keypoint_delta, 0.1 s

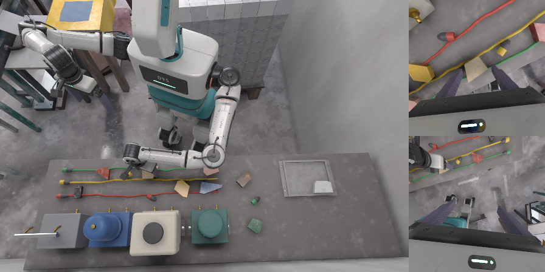R -421 795 480, 0 100 0, -93 0 37, 128. L -255 1084 287, 0 100 0, -94 0 35, 87. Camera 1120, 1 92 40, 100 -2 0

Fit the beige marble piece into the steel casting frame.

R500500500 L501510499500501499500501499
